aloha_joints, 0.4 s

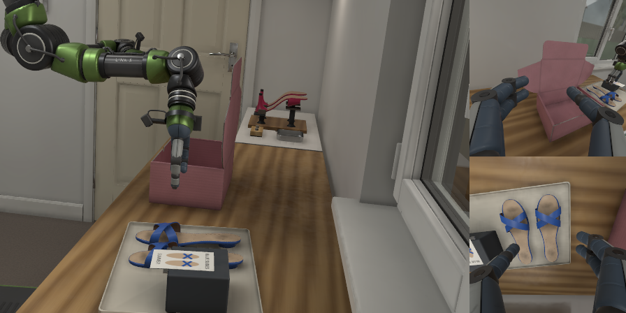R joints 12 22 72 -39 -86 -102, 590 -399 167, 0 1 -100, 0 100 1, 90, tips 0 -54 146, 12 53 147, -12 53 147. L joints 33 -11 104 87 -104 5, 495 211 320, 86 -51 -9, -51 -86 0, 59, tips 0 39 145, 12 -38 146, -12 -38 146. Torso joints 749. Base. Camera 657 -1600 555, 5 96 -27, 100 -2 9
[0.570, -0.199, 1.817, 1.518, -1.809, 0.088, 0.47, 0.000, 0.039, 0.145, 0.012, -0.038, 0.146, -0.012, -0.038, 0.146, 0.211, 0.385, 1.264, -0.676, -1.498, -1.781, 0.71, 0.000, -0.054, 0.146, 0.012, 0.053, 0.147, -0.012, 0.053, 0.147, 0.749, 0.000, 0.000, 0.000]

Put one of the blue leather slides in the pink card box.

[0.569, -0.199, 1.812, 1.516, -1.808, 0.084, 0.47, 0.000, 0.039, 0.145, 0.012, -0.038, 0.147, -0.012, -0.038, 0.147, 0.211, 0.386, 1.257, -0.677, -1.493, -1.776, 0.71, 0.000, -0.055, 0.145, 0.012, 0.052, 0.147, -0.012, 0.052, 0.147, 0.706, 0.000, 0.000, 0.000]
